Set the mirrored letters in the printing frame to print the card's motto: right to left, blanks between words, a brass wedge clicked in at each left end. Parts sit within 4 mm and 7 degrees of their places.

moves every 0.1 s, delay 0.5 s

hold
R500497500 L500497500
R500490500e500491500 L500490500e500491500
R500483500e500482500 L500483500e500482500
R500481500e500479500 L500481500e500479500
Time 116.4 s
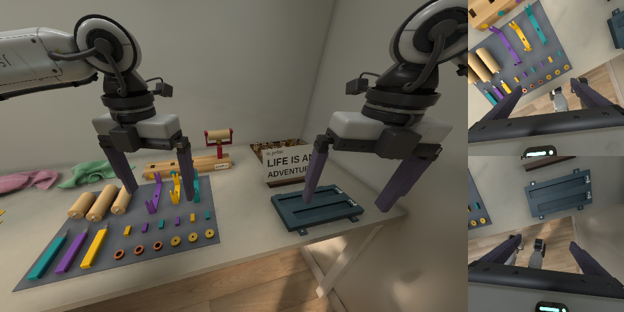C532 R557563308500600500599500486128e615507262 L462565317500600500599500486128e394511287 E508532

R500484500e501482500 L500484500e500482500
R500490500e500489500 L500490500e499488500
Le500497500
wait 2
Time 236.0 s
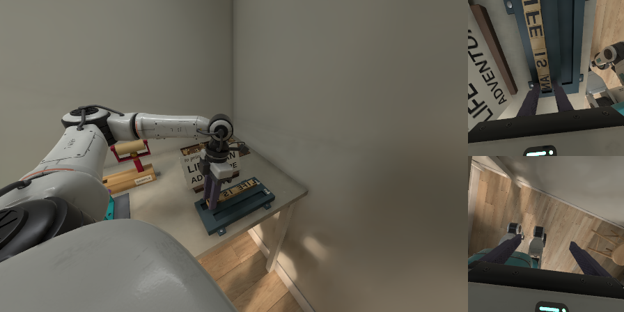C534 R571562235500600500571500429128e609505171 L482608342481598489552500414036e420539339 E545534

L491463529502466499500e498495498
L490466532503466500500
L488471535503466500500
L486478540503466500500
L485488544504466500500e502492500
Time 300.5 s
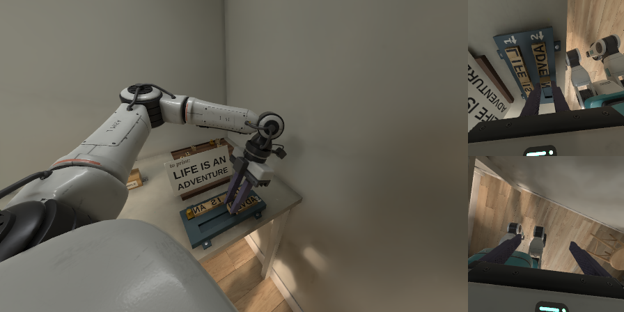C534 R571560235500600500571500429128e609505171 L500601332463591482552503414027e450529347 E545534

L504503503
hold
hold
L501501500499500499500
hold
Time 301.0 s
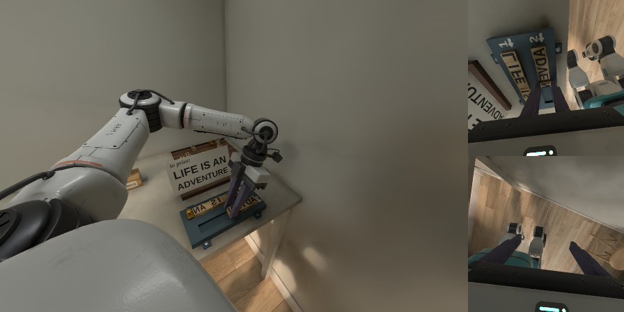C534 R571560235500600500571500429128e609505171 L499605332466591477552498414027e447532347 E545534

hold
L500502500500500500510
L500502500500500500509
hold
hold
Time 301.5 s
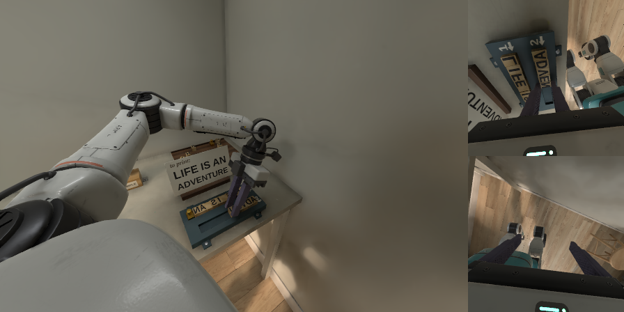C534 R571561235500600500571500429128e609505171 L500606332469591473551492415027e448533348 E545534

hold
L500499500
L500497500
L500485500
L499472502500497499500
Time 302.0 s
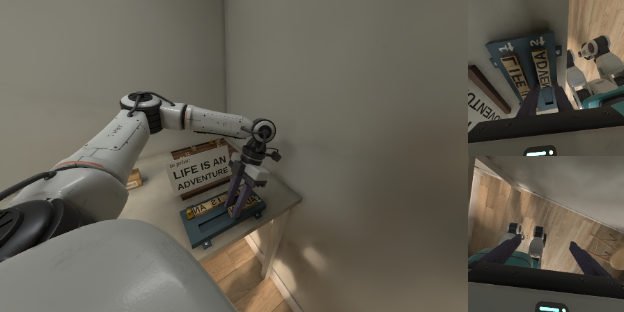C534 R571561235500600500571500429128e609505171 L500607332468591472551492415036e448533347 E545534

L492465512502483498500e475487494
L483463523504468497497
L478465529505463497500
L476468532505464498500
L476468533506465499500
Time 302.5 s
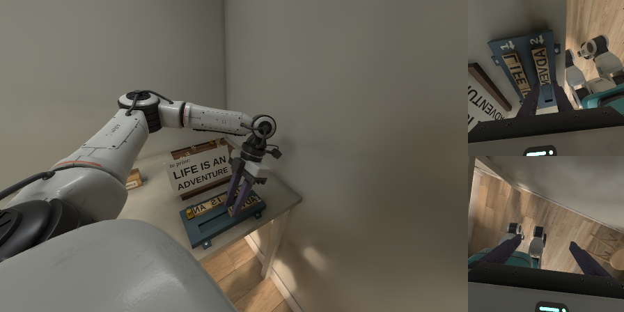C534 R571560235500600500571500429128e609505171 L500602332469591472552492415036e447532347 E545534

L475470534506465500500
L473473537506465501500
L472477539506465502500
L470483540506465502500
L468491542506465503500
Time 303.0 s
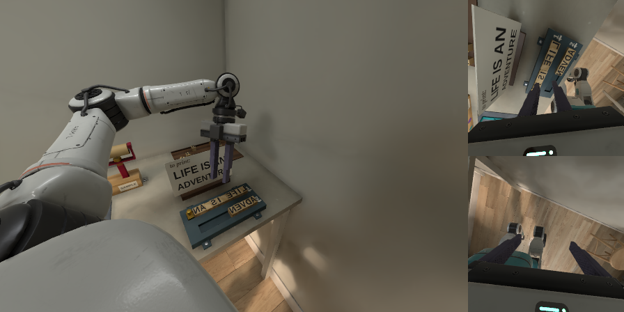C534 R571561235500600500571500429128e609505171 L490583347493595468591493459033e427530342 E545534

L467502543505465504500
L467511543505465504500
L468519541505465505500
L468525539504465506500
L470530537503465506500
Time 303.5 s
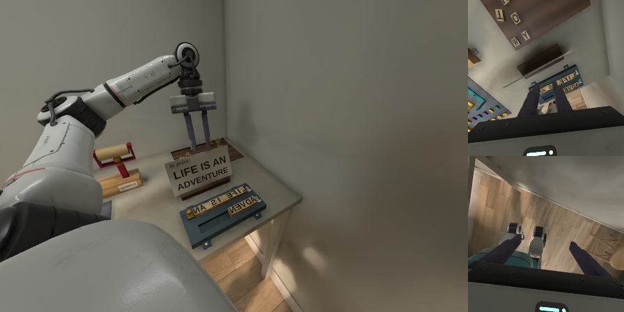C534 R571561235500600500571500429128e609505171 L474570368510598481596495526033e415533336 E545534

L471533536503465506500
L471534534502465507500e506498503
L473533532501466507500e510496506
L480528525501474505500e510499506
L487523515501484503500e507500505
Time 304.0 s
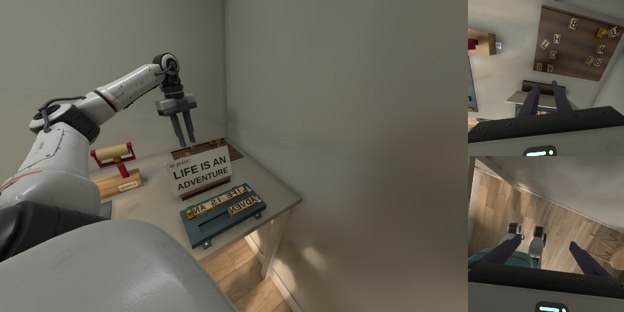C534 R571561235500600500571500429128e609505171 L456579390510599495558499581033e412536334 E545534

L495513508501492502500
L499505503
hold
hold
hold
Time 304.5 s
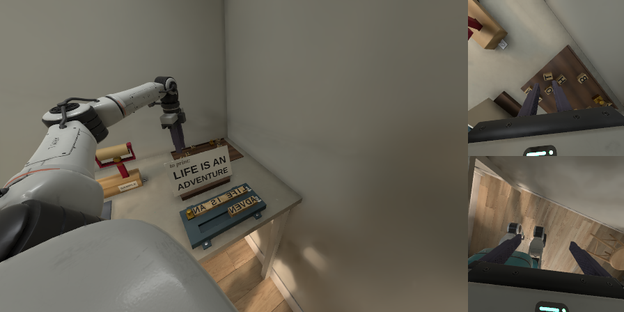C534 R571561235500600500571500429128e609505171 L442596406501600499503501600033e415536336 E545534

L501511500
L501522500
L500524500
L500520500
L500513500
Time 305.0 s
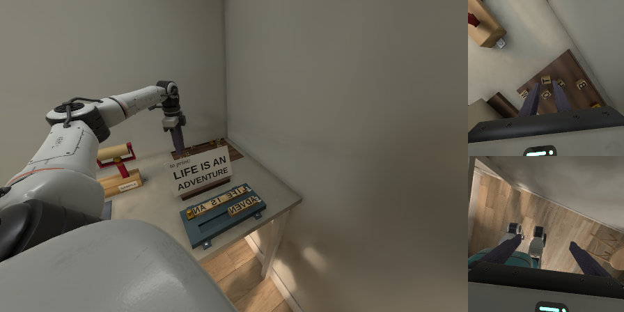C534 R571561235500600500571500429128e609505171 L441598407500600500498500600033e416536337 E545534

L500507500500501500467
L500503500
hold
hold
hold
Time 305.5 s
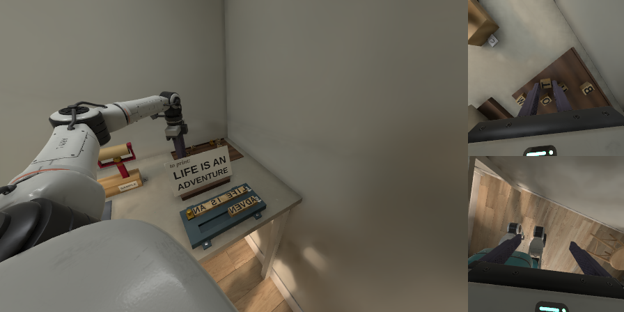C534 R571561235500600500571500429128e609505171 L441607407500600500498500600033e416538337 E545534

hold
L500485500
L502470498500502500500
L508460489499515500500
L515455478499529500500
L520456470498535501500
L522459466498536501500
